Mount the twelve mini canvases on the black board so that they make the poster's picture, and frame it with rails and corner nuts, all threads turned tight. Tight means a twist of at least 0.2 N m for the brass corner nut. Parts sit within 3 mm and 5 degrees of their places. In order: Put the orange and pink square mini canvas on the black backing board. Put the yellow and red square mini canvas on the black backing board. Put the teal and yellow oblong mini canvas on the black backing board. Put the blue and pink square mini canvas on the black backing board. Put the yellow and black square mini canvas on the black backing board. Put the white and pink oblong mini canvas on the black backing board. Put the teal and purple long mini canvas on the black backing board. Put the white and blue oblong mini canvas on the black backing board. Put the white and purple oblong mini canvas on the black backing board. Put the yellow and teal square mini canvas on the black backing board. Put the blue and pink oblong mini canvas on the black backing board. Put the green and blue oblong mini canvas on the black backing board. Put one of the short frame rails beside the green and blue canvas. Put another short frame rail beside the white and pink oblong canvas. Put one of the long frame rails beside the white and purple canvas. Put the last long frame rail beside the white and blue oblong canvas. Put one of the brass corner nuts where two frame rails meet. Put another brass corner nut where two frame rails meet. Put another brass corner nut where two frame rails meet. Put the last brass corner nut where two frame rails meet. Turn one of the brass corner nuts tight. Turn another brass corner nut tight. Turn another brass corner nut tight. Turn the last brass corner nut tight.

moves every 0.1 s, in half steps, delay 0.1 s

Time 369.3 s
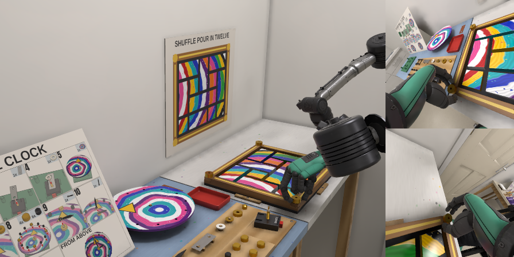C519 R619631576503600502595496530030t515524624i524569625m506569625r490540566l479539559e658548600 L572632505496600500598504517030t515475625i524431626m506431625r490460566l478461559e571568431

hold
R500500500t500503500i500497500m500498500 Lt500496500i500504500m500503500
R500500498t500505500i500495500m500496500 L500500500t500494500i500506500m500505500
R500500498500502502500t500505500m500496500 L500500500500502500500t500494500i500506500m500505500
R500500498t500505500i500495500m500496500 Lt500494500i500506500m500505500
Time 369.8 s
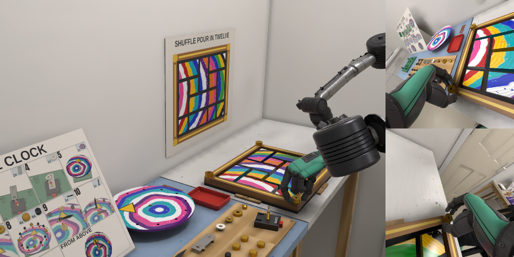C519 R619631576503600502596496529024t515527624i524566625m506567625r490540566l479539559e658548600 L572632505496600499599504516022t515472625i524435626m506434625r490460566l478461559e571568431

Rt500504500i500495500m500495500 Lt500500499i500506500m500501500
Rt500499500i499495500m501500500 Lt500495498i499502499m500502499
R500500500500508500500t500503499i499499499m500499499 L500500500500508500500t500491497i499504498m500504498r500500498l501499499
R500500500500546500500t501508498i499498499m500497499r500500498l500500499e508504505 L500500500498546498500t501486496i498505497m500506497r500500497l501499497
R500500500500586500500t501511497i499497498m500495498r500500497l500500497 L500500498498588498500i499506498
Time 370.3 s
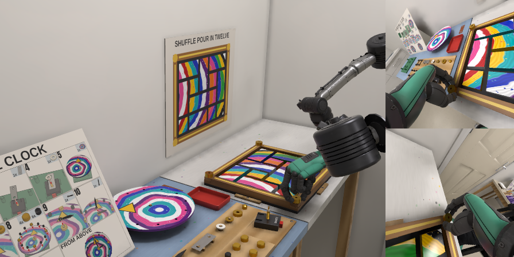C519 R619631576502600502597497524020t515529624i524563626m506565625r490540566l479539559e659548601 L572633505496600500599504511019t516470624i524437625m506436625r490460565l479461559e571566428

R502500500500610500500t501507498m500496499 L500500498500610500500r500500497e526442396
R502498500500616500500t501507498i499495499r500500497 L500500498500616500500t500488497r500500497l500500498
R502498500498616502500t501508498i499495499m500495498r500500497l501501498e566508533 L500500498500618498500l500500498
R502498500498612502500t501510497l501501498 L500502496500616498500m500504499r500500497l500500498e535452433
R502498500498596502500r500500497l501501498 L498500496502598498500l500499498
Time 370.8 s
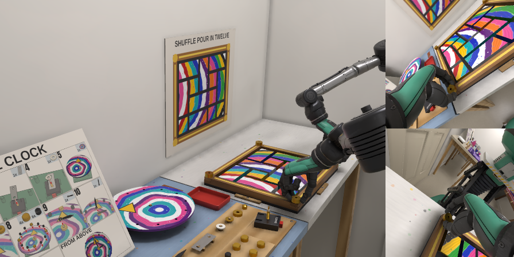C519 R620631576502600499575498434018t515530624i524563625m506564625r490540561l479540556e672551608 L572633505498600500565501424018t515470624i524438625m506436625r490460561l479460555e579553406

R502498500500576500500l500500498 L498500496502578498500m500505499r500499497l500499498
R502498500500566500500r500501497l500500498 L498502498500568498500
R500498498500564502500l500500498 L498502498500566498500l500499498
R500498498500562502500r500501498l500501498e557494513 L498502498500564498500m499506498r499499498
R500498500498560502500 L498502498500562498500
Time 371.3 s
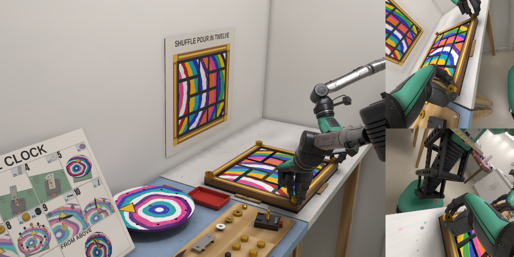C519 R620632576500600499518499402018t515530624i524563625m507564625r490541558l479540552e688552612 L571633505499600501504501400018t515469624i524437625m507436625r490459557l478459552e579548405

R500498498498560502500r499501499 L498500498500562498500
R500498498500572502500 L498500500500572498500
R502498498500588500500e576484502 L498500500500590498500
R502500498500594500500r500501499l500501499 L500500502500596498500
R500500500500582502500 L500500502500586496500
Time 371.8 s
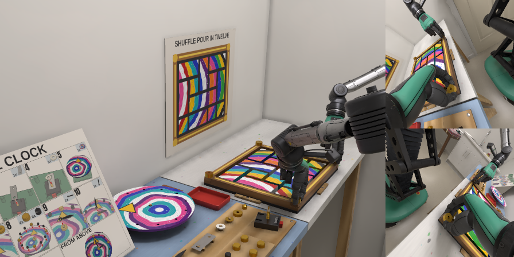C519 R620632576498600499454498411018t515530624i524563625m507564625r490542557l478541551e705549613 L571633504500600501442501419017t516469624i524437625m506436625r490458556l478458551e573550415

R500498500500572502500 L500498502500574498500
R500498498500566500500 L498498502498568498500
R500498498500564500500 L498500502498564498500
R500498498500562502500 L500498502498562498500
R500498498500560502500 L500498502500560500500
